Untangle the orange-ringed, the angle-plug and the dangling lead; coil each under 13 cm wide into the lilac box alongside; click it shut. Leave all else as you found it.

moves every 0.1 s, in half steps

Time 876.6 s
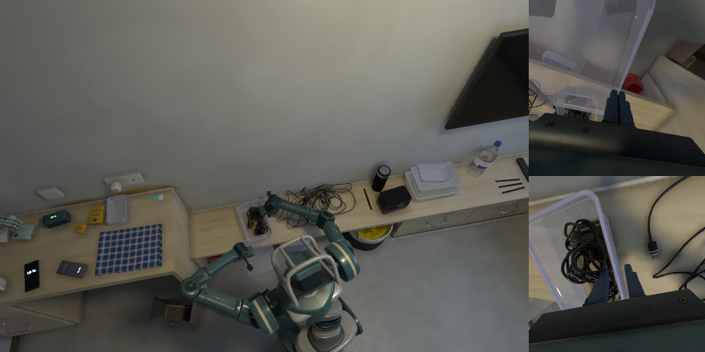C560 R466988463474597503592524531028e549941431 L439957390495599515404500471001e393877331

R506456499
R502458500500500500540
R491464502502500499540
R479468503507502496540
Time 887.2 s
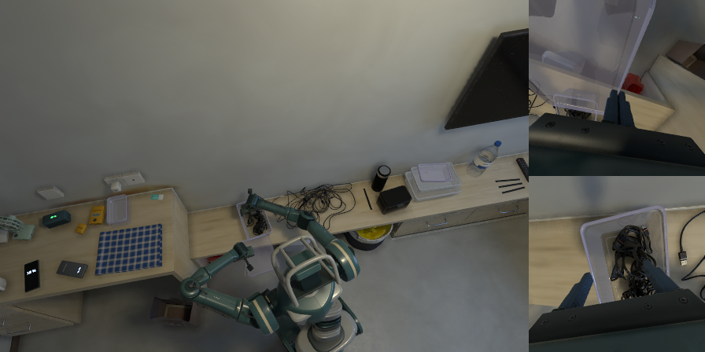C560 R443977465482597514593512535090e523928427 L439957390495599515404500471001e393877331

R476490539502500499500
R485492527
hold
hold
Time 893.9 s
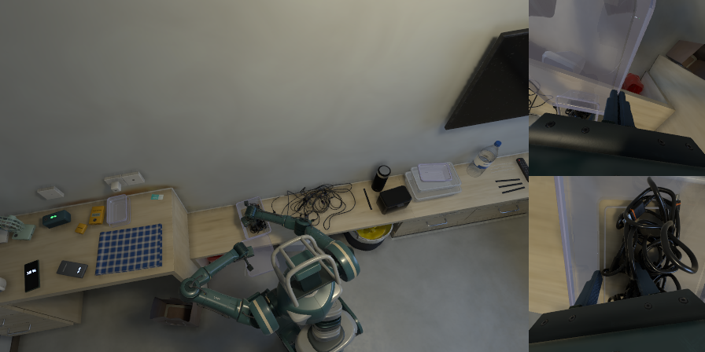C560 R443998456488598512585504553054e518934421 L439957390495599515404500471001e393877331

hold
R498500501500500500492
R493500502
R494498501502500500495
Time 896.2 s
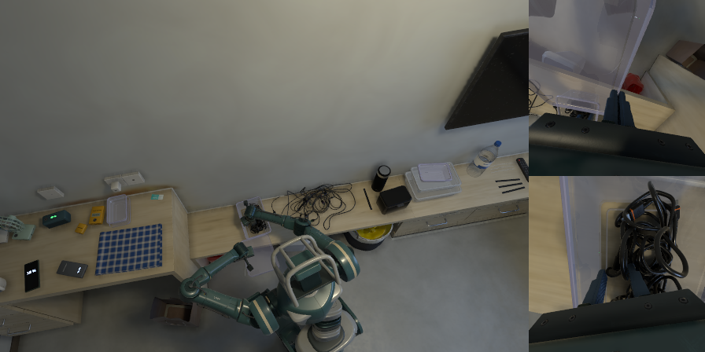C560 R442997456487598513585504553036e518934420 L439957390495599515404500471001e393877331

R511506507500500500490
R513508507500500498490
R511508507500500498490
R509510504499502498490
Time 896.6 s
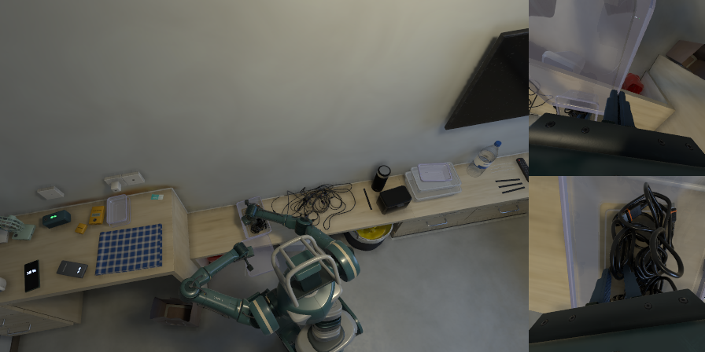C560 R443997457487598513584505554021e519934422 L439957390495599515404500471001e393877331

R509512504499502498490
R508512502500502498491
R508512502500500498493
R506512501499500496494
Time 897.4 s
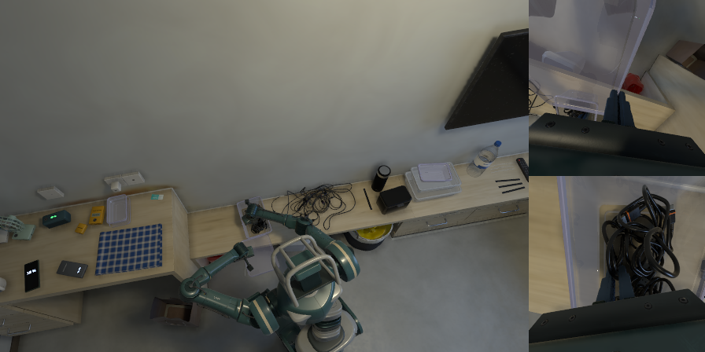C560 R444997458487598513584504553008e520934422 L439957390495599515404500471001e393877331

hold
R506510493
R508510485
R509510481
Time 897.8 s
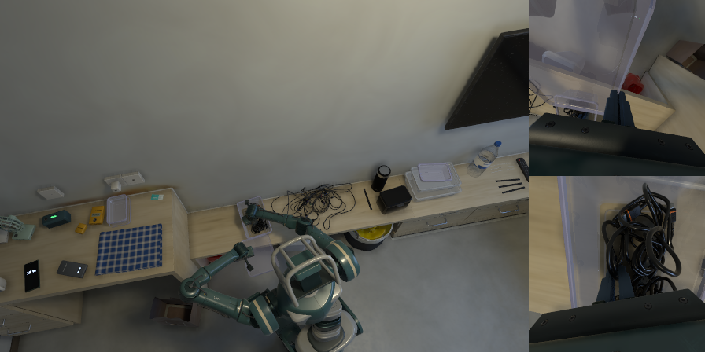C560 R444997456487598513585504553008e520935422 L439957390495599515404500471001e393877331

R509510481
R507510481
R506508483
R505508489
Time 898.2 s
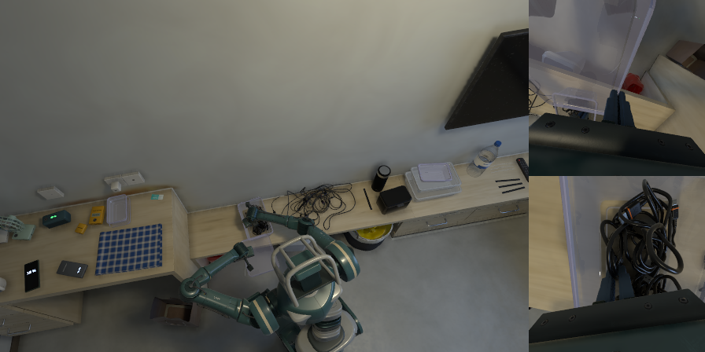C560 R445997453488598513585504553008e522937422 L439957390495599515404500471001e393877331

hold
hold
R503502497498500500512
R502496499
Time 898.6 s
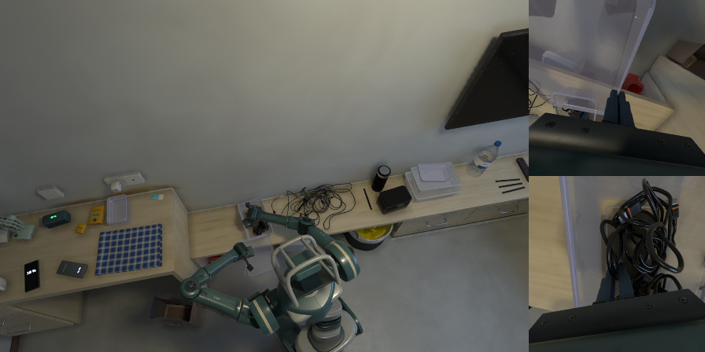C560 R445997453488598513585504553010e523937422 L439957390495599515404500471001e393877331

R502484499
R501470496
R503464495
R503464495
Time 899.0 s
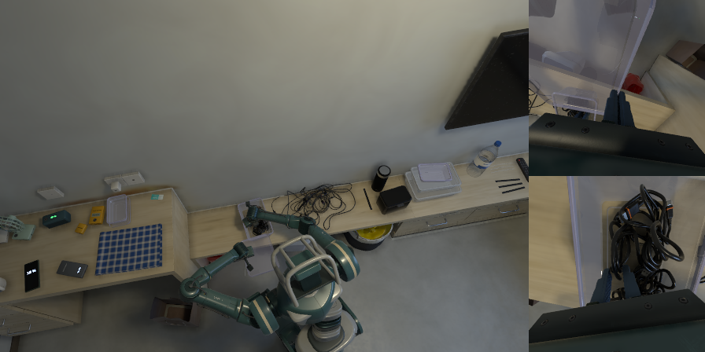C560 R445992452488599512585504553020e524937424 L439957390495599515404500471001e393877331

R505466497
R505466497
R505466497
R502468500500500500540
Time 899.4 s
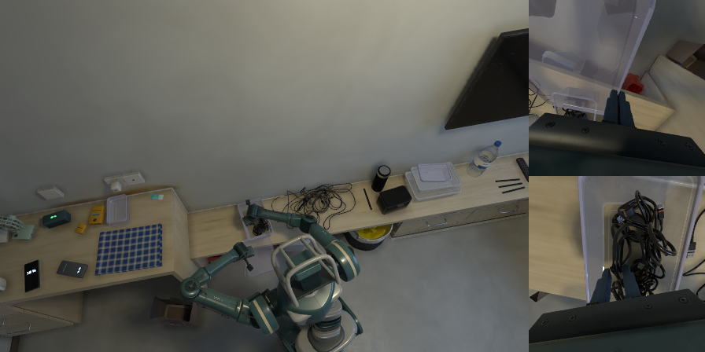C560 R446985451488599512585504553020e526935425 L439957390495599515404500471001e393877331

R500472508502502500540
R498474516502506500540
R494480525499510504540
R490482535499514506540
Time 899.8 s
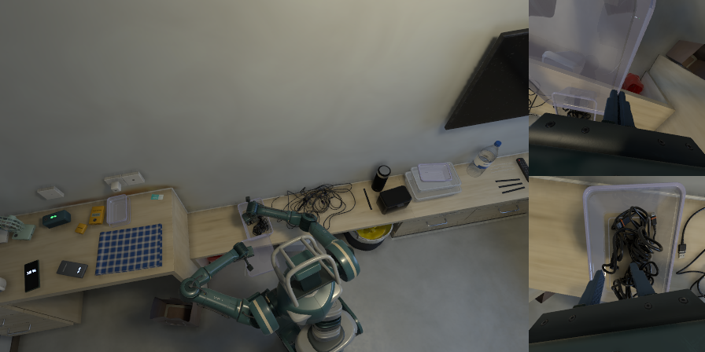C560 R446980454487598513587505550051e525933427 L439957390495599515404500471001e393877331

R488484542501518506539
R487486546501518506500
R486488548501518506500
R487488546501518506500
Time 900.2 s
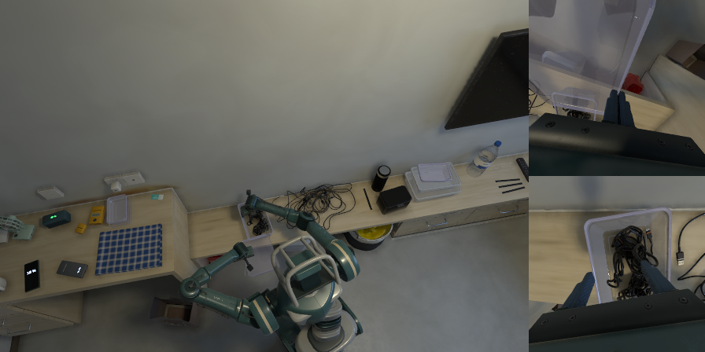C560 R443977464484598514592509538087e521928426 L439957390495599515404500471001e393877331

R491492529
hold
R500500502502500500500
hold
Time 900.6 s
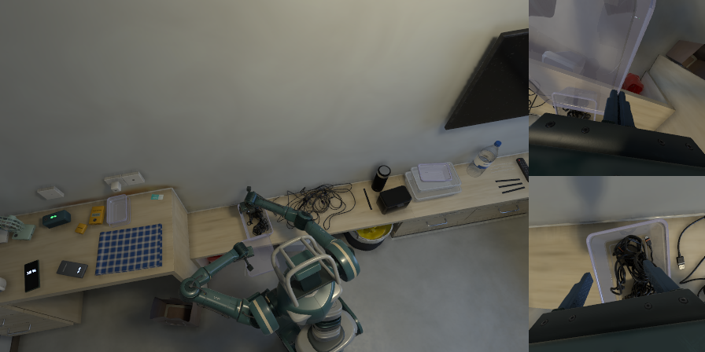C560 R442975467483597515593510534090e519926426 L439957390495599515404500471001e393877331

hold
R502502482498500501460
R504504466498500501460e523518508
R506506456498500501460
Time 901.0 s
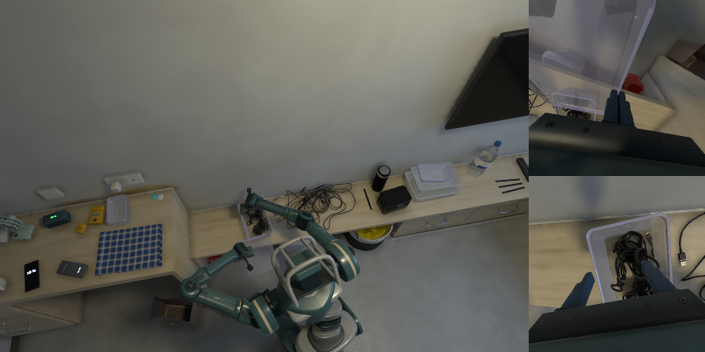C560 R443976464483597515593512534079e521928427 L439957390495599515404500471001e393877331

R508506457498500501465
R506506458496500501500
R506506460
R505508464496498501500
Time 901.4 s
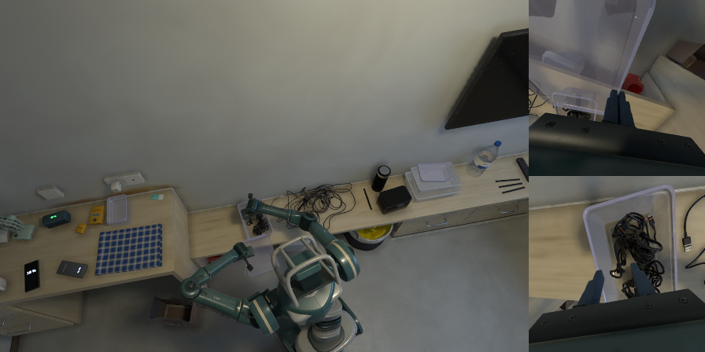C560 R444977455482597513593513534044e526933427 L439957390495599515404500471001e393877330

R506512468
R501516478
R497522487
R495528497
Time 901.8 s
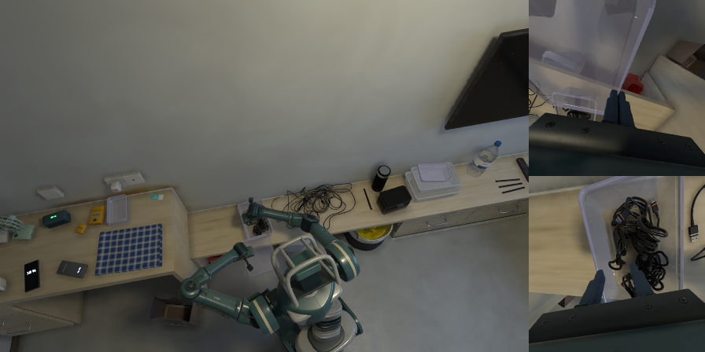C560 R444980450481598512593514534044e527936426 L439957390495599515404500471001e393877330

R496530501
R496520501
hold
hold
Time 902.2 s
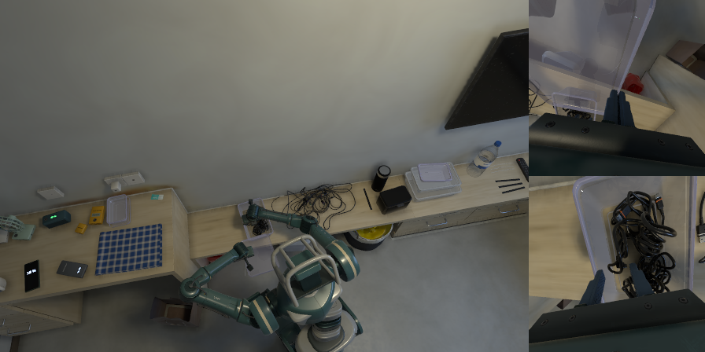C560 R443984450481598511593514534044e526937425 L439957390495599515404500471001e393877330

hold
hold
R497516503
R495530505
R493540502
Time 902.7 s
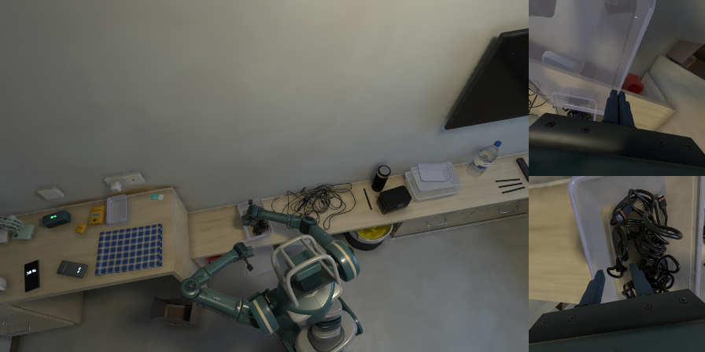C560 R443988451482598511593514534044e525938424 L439957390495599515404500471001e393877330

R493534502500500500460
R496524501500500500460
R498510501500500500460
hold
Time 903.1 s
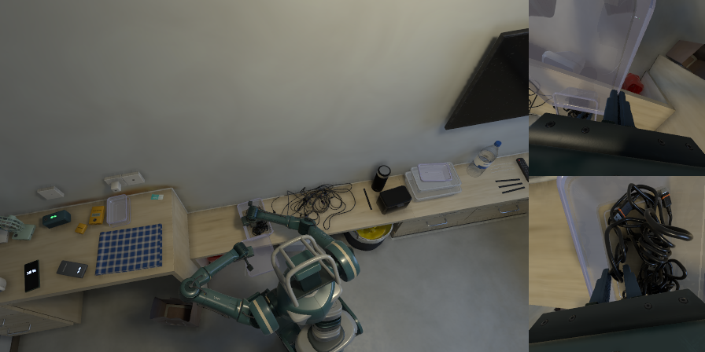C560 R442992452481598511593514534022e524938422 L439957390495599515404500471001e393877330

hold
hold
hold
hold
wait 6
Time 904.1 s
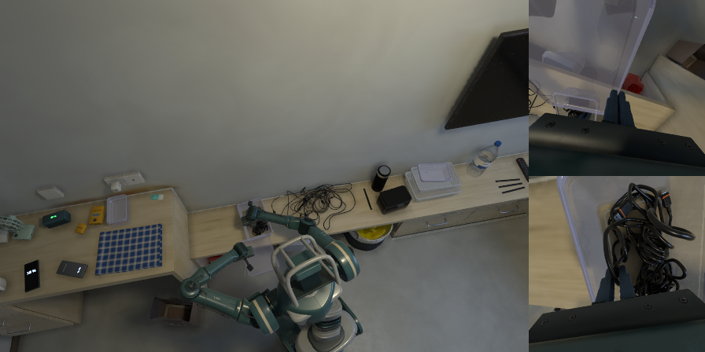C560 R442992452482598511593514534010e524938422 L439957390495599515404500471001e393877330

R509498504500486500500
R519498509500470498500
R526500512501464496500
R524500512501464496500
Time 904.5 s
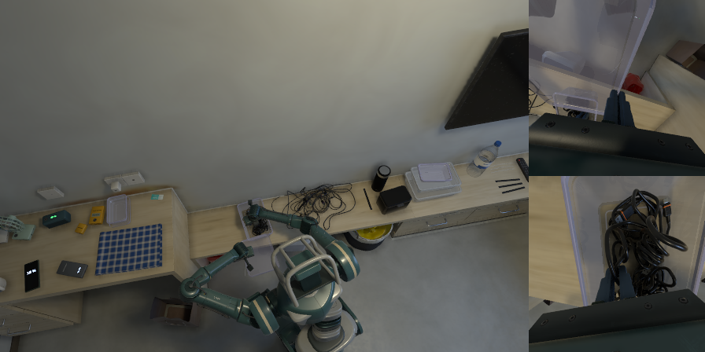C560 R445992453481598509586512549010e527938424 L439957390495599515404500471001e393877330

R521500513503464497500
R521500515503466497500
R519500517503468497500
R517500516503470497500e509486513
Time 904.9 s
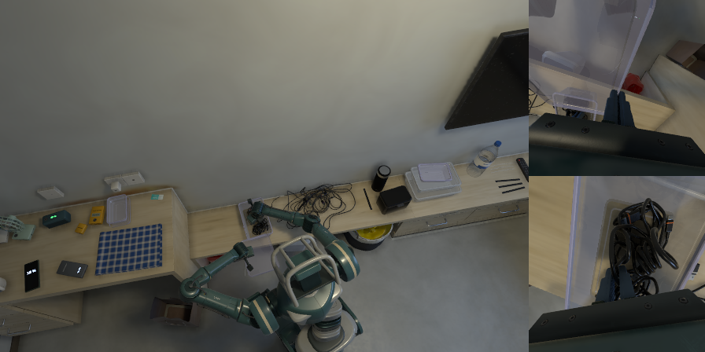C560 R449992456481598506572509569010e530938427 L439957390495599515404500471001e393877330

R514500518505468495500
R514500518505472495500
R510500511502482499500
hold
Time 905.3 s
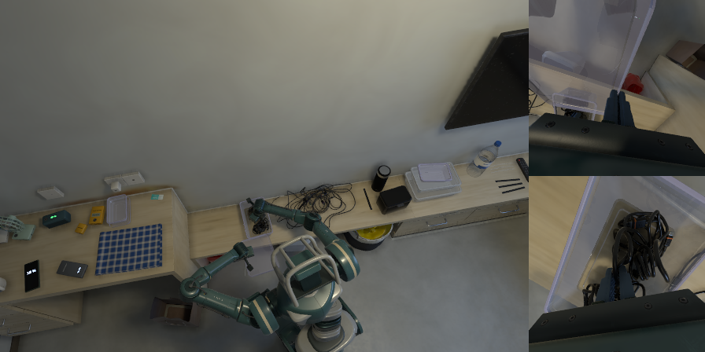C560 R452992459483598505557506582010e532936428 L439957390495599515404500470001e393877331

hold
hold
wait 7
R500500500500500500510
R500500500500500500508
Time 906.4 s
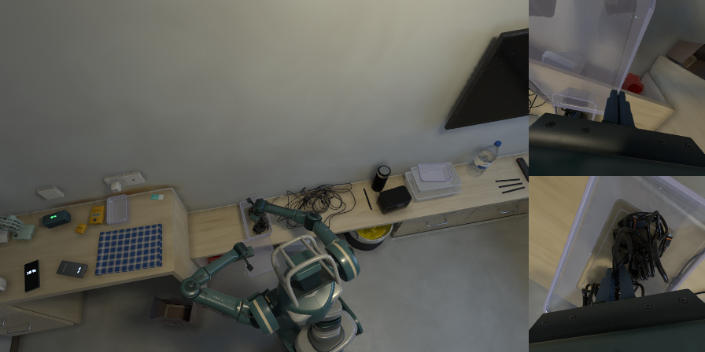C560 R452992459482598505557506582013e532936428 L439957390495599515404500471001e393877331

hold
hold
R500496500
R502480499
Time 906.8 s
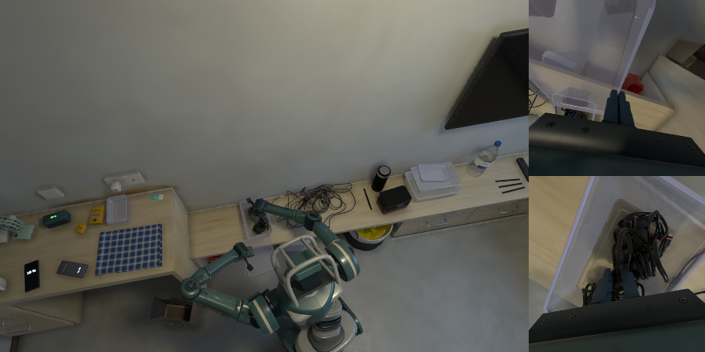C560 R452992459482598505557506582018e532936429 L439957390495599515404500471001e393877331

R506464499
R508456500
R509458498
R507458498
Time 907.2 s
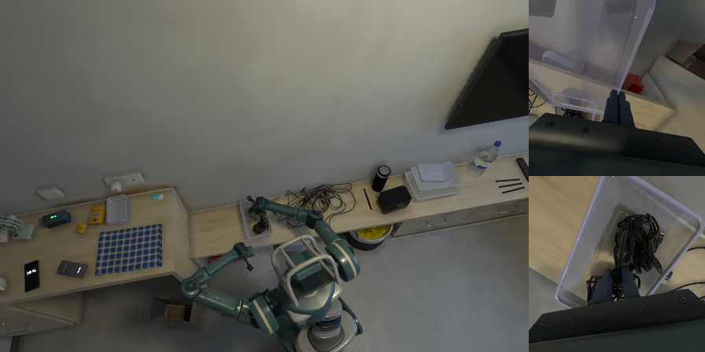C560 R453984458482598505557506582018e534934431 L439957390495599515404500471001e393877331

R504462499500502500512
R497470505500512500500
R489480512500522502500
R482490516500530502500
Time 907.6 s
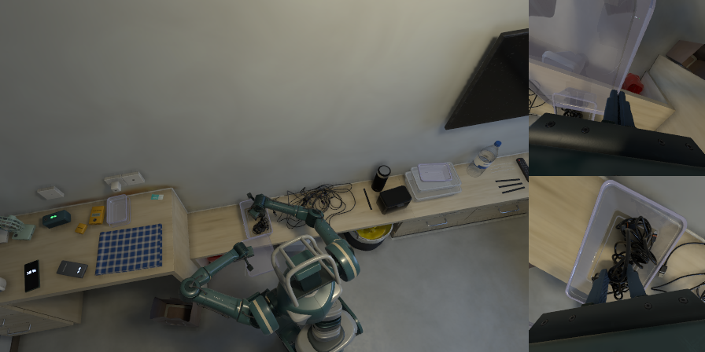C560 R453977459482598507564506577030e534931432 L439957390495599515404500471001e393877331

R479496518500534502500
R477496519501536504500
R476496521501536504500
R476496521501536504500
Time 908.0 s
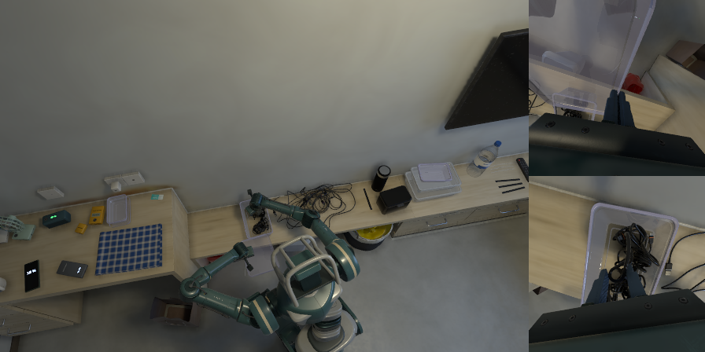C560 R449976463482598511581508559030e528930430 L439957390495599515404500471001e393877331

R477496519499536504500
R479496520501536502500
R479496518501532502500
R487498509501518502500
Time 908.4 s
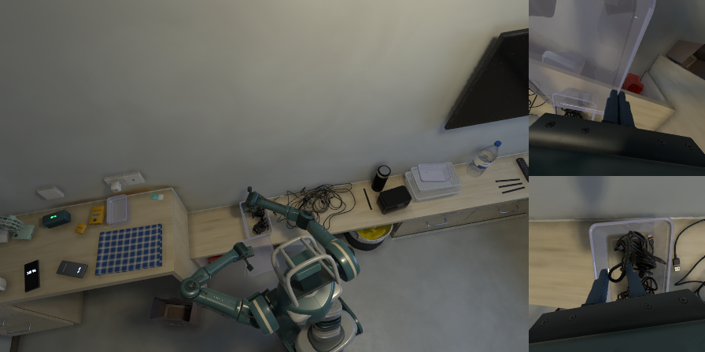C560 R444976467483597515592510539030e521926427 L439957390495599515404500471001e393877331

R497500503500506502500
hold
hold
hold
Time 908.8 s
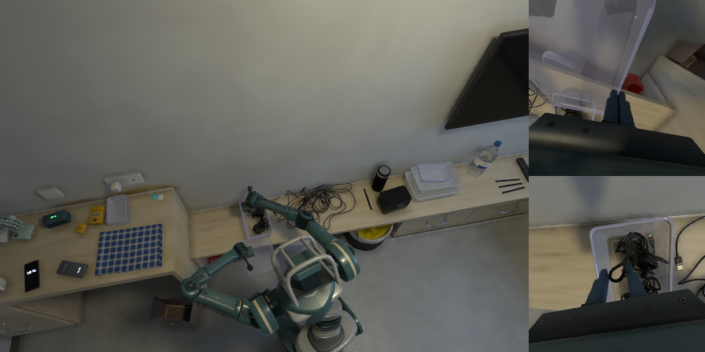C560 R444976468483597515593511534030e521926427 L439957390495599515404500471001e393877331

R497508503
R495516505500500500490
R495514503500500498490
R498504501500500500490
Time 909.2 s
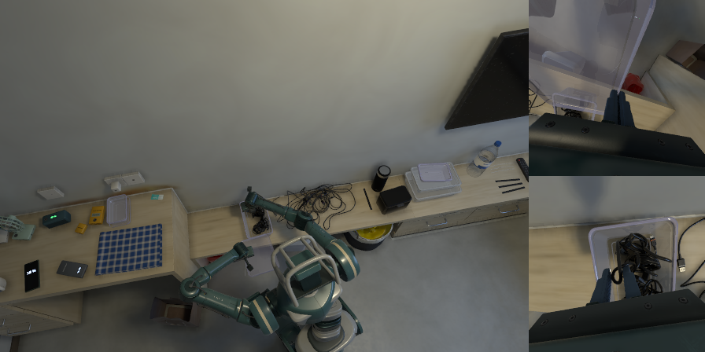C560 R443978468484597516594510534019e519926426 L439957390495599515404500471001e393877331

R498498500502500500490
R500500500500500500492
R500500500500500500494
hold
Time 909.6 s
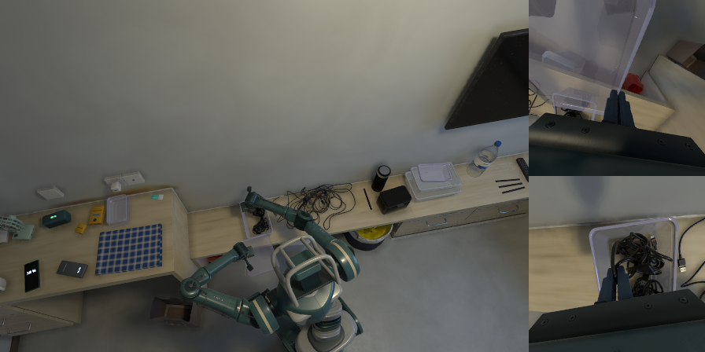C560 R443978468483597516594511534005e519926426 L439957390495599515404500471001e393877331

hold
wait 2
R500500500500500500490
hold
R502502499500496498500
